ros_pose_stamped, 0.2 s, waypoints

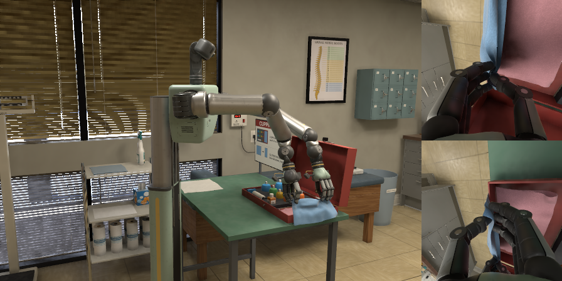R 547 -45 96, 22 -32 -92, -55 74 -39, 0, tips 0 -7 143, 23 4 145, 0 10 147, -23 4 144. L 689 58 89, 23 -31 -92, -53 75 -38, 0, tips 0 6 143, 23 -5 145, 0 -12 147, -23 -4 145. Base. Camera 519 -1671 631, -22 96 -15, 97 23 0
right_pose: {position: {x: 0.5467, y: -0.0446, z: 0.0960}, orientation: {x: -0.304, y: 0.932, z: -0.189, w: 0.055}}
right_gripper: {position: 0.0000}
right_thumb: {thumb_x: 0.0000, thumb_y: -0.0074, thumb_z: 0.1429}
right_index: {index_x: 0.0230, index_y: 0.0037, index_z: 0.1446}
right_middle: {middle_x: 0.0000, middle_y: 0.0099, middle_z: 0.1468}
right_ring: {ring_x: -0.0230, ring_y: 0.0037, ring_z: 0.1445}
left_pose: {position: {x: 0.6893, y: 0.0583, z: 0.0889}, orientation: {x: -0.299, y: 0.934, z: -0.186, w: 0.062}}
left_gripper: {position: 0.0000}
left_thumb: {thumb_x: 0.0000, thumb_y: 0.0060, thumb_z: 0.1428}
left_index: {index_x: 0.0230, index_y: -0.0051, index_z: 0.1447}
left_middle: {middle_x: 0.0000, middle_y: -0.0116, middle_z: 0.1472}
left_ring: {ring_x: -0.0230, ring_y: -0.0038, ring_z: 0.1448}
base: {forward: 0.0000, left: 0.0000, turn_left: 0.000}

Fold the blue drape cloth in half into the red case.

right_pose: {position: {x: 0.5382, y: -0.0329, z: 0.0888}, orientation: {x: -0.304, y: 0.935, z: -0.175, w: 0.055}}
right_gripper: {position: 0.0001}
right_thumb: {thumb_x: 0.0000, thumb_y: -0.0024, thumb_z: 0.1405}
right_index: {index_x: 0.0230, index_y: 0.0039, index_z: 0.1448}
right_middle: {middle_x: 0.0000, middle_y: 0.0028, middle_z: 0.1442}
right_ring: {ring_x: -0.0230, ring_y: 0.0031, ring_z: 0.1449}
left_pose: {position: {x: 0.6815, y: 0.0702, z: 0.0828}, orientation: {x: -0.300, y: 0.937, z: -0.171, w: 0.057}}
left_thumb: {thumb_x: 0.0000, thumb_y: 0.0003, thumb_z: 0.1400}
left_index: {index_x: 0.0230, index_y: -0.0034, index_z: 0.1440}
left_middle: {middle_x: 0.0000, middle_y: -0.0042, middle_z: 0.1446}
left_ring: {ring_x: -0.0230, ring_y: -0.0041, ring_z: 0.1449}
base: {forward: -0.0002, left: 0.0000, turn_left: 0.000}
